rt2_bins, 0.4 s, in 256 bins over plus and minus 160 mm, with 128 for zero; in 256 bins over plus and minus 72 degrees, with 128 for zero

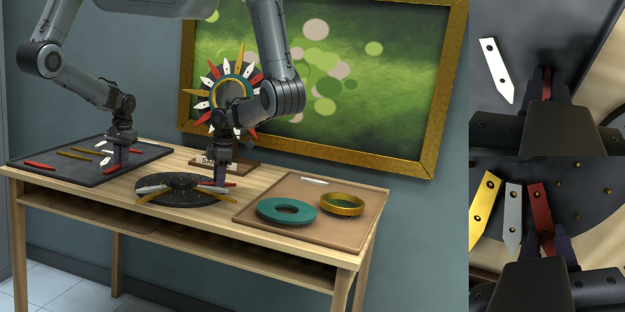R 206 -127 829, 0 1 -100, 79 61 0, 23. L 194 241 820, 0 0 -100, 12 -99 0, 15. Base. Camera -1137 -743 1358, 88 38 -28, 41 -91 9

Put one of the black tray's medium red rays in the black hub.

0 128 128 127 128 128 128 151 128 128 128 128 128 128 173 128 128 128
